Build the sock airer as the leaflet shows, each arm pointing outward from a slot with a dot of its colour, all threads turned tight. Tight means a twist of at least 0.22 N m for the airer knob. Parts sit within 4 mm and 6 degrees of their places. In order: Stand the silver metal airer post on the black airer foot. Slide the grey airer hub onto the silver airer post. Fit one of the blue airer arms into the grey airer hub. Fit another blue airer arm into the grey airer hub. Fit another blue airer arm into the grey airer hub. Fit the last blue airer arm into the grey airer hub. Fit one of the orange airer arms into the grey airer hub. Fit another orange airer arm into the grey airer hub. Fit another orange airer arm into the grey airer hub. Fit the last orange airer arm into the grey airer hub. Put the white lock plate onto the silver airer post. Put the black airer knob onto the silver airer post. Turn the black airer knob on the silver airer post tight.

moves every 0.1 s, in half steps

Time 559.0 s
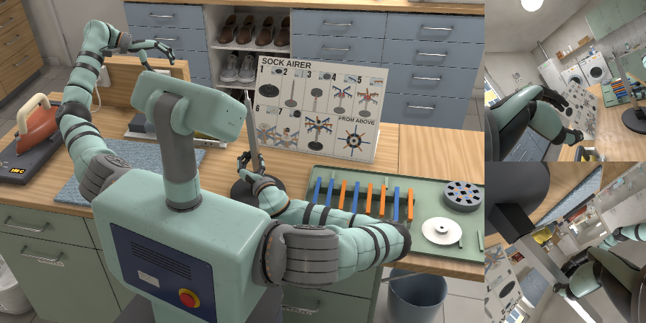C539 R493707514523485596403501523016t511525604i517552606m503553605e568704429 L428662570549584477414544475047t513491604i518430605m503430605e375665511

Rt505511497
Ri500492497
Rt505510497
R502498496m501496498
R502492496t505511497
R502486496t504514496i500491497m500495498
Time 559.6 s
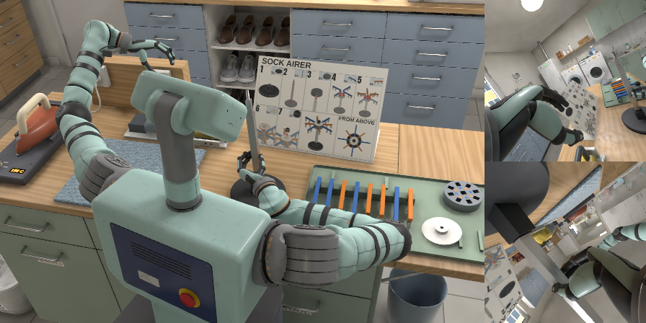C539 R493707514523485596403501523016t513524604i517551605m504553605e568704429 L428662570549584477414544475047t513491604i518430605m503430605e375665511

R501484497t503518494i500489496m500494498
R501486497t502520494i499487496
Rt500519494
Rt500518494i499488496m500496498
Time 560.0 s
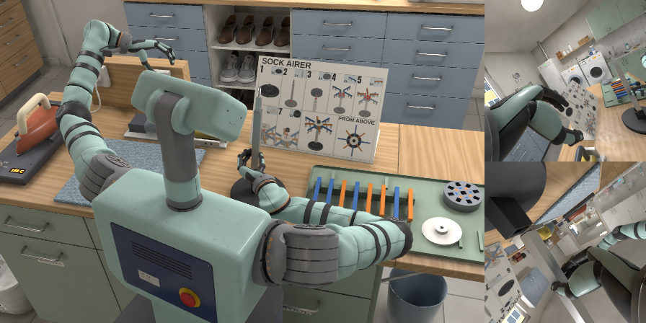C539 R493705514523485596403501523015t516525604i517552606m503552605e569702429 L428662570549584477414544475047t513491604i518430605m503430605e375665511

Rt499515495i500488496
Rt498512497i500490497m500497499
Rt498511497i500491497m500498499
Rt498510497i500492497
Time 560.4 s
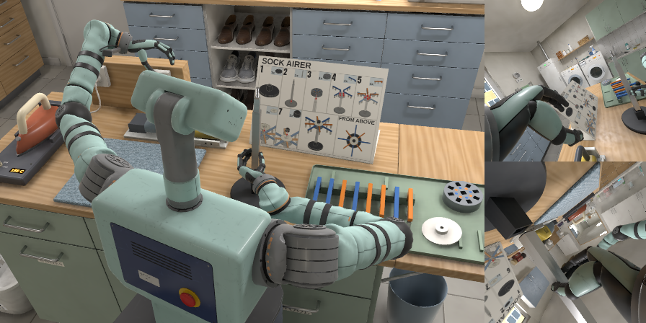C539 R493705514523485596403501523015t514524605i517552606m503552605e569702429 L428662570549584477414544475047t513491604i518430605m503430605e375665511

Rt499509497
Ri500493498
Rt499511497i500492498
Rt500516495i500490496m501495498
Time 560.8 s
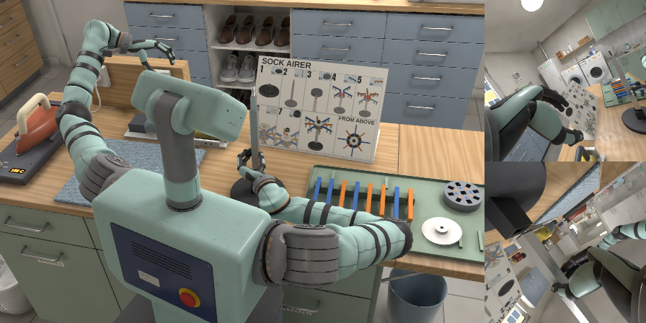C539 R493705514523485596403501523016t514524604i518552606m503552605e569702429 L428662570549584477414544475047t513491604i518430605m503430605e375665511

Rt500518494i499488496
hold
R501500497503500498500t501519494m500494498
R499504496506500498500t501518494
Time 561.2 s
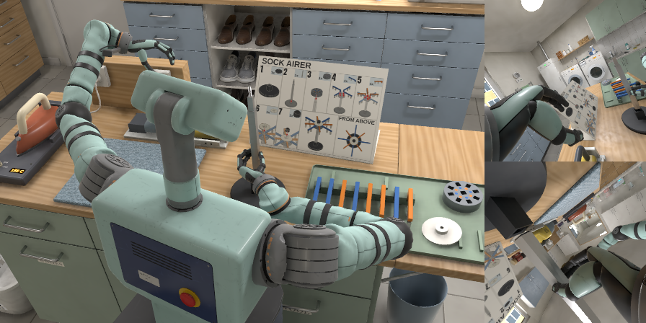C539 R493705514523484596403502524015t513524604i517551606m504552605e569703429 L428662570549584477414544475047t513491604i518430605m503430605e375665511

R499508496506500498500
R501510497t501516495i500489496m500495498
R501514497t501515495
R501514497t500514496i500490497
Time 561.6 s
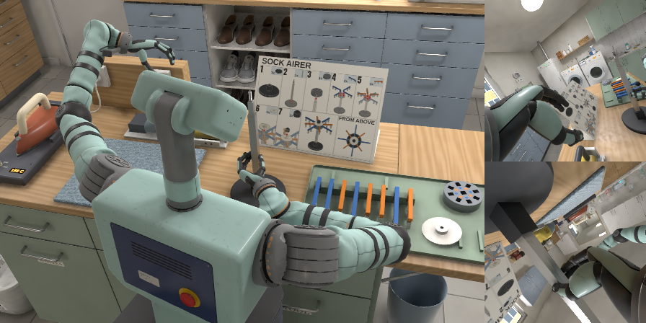C539 R493708514523482596403502524015t513524604i518552606m503552605e567706428 L428662570549584477414544475047t513491604i518430605m503430605e375665511

R501508497m500496498
Rt500513496
R501498497i499491497
Rt499512497
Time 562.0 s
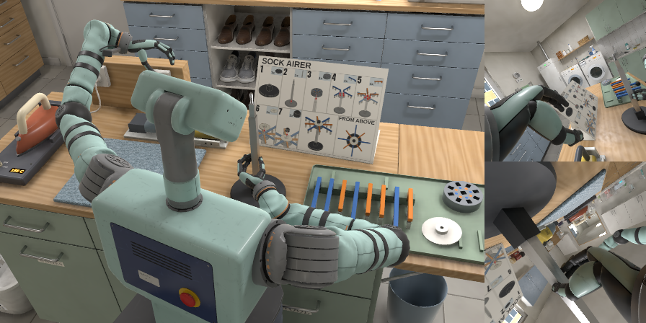C539 R493710514523482596403502524015t513524604i518552606m503552605e567706427 L428662570549584477414544475047t513491604i518430605m503430605e375665511

hold
R501504497t499513496
R501514497e496504501
R502522496e494508499
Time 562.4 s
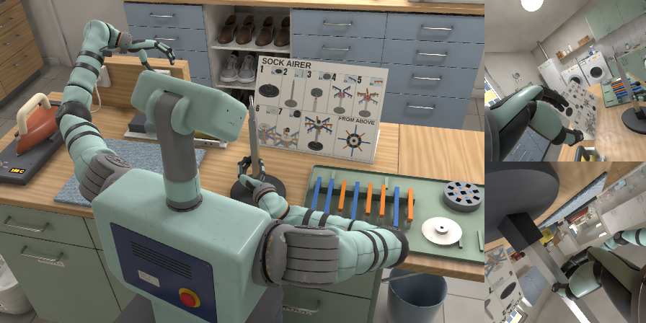C539 R493712514523482596403502524015t513524604i518552606m503552605e567707427 L428662570549584477414544475047t513491604i518430605m503430605e375665511

R502526496
R501524497
R501522497
R501514497
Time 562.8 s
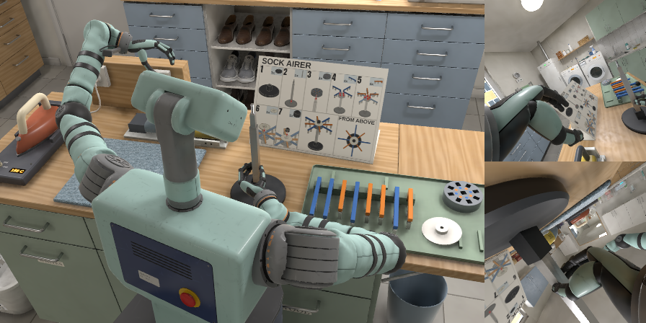C539 R493718514523482596403502524015t513524604i518552606m503552605e565710425 L428662570549584477414544475047t513491604i518430605m503430605e375665511

hold
hold
R501496497489502502500
R501496497482502505500
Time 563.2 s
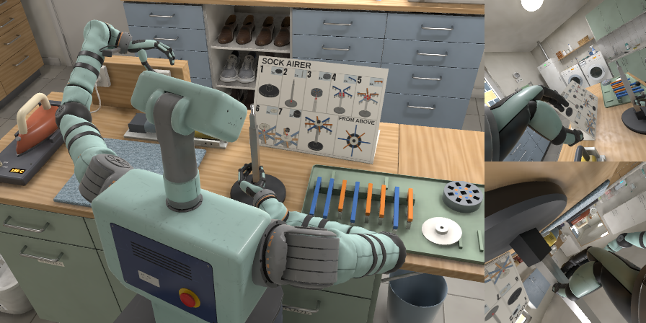C539 R493718514524487596403502524015t512524604i518552606m503552605e565710426 L428662570549584477414544475047t513491604i518430605m503430605e375665511

R501494497479500504500
R502494496481500503500
R502496496486500504500t501514496i500490496
R501496497492500503500t501515496
